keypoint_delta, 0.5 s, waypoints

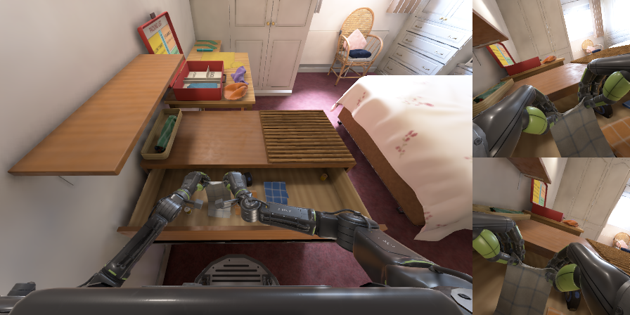R -47 624 375, -41 82 40, -1 -44 90, 0, tips 16 44 123, 21 57 126, 4 53 125, -12 50 121, -28 51 109. L -133 625 375, 41 82 41, 0 44 -90, 0, tips 16 -43 123, 21 -56 126, 4 -53 125, -13 -49 122, -28 -52 109. Base. Head 0 50. Camera 1307, 0 77 64, 100 0 0

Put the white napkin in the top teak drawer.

R500515538500503497500499505t502517493i499487495m500496498r500501500l500500500 L500515538500500500500500500t501482492i499512495m501503498r500500500l500499500 E499500
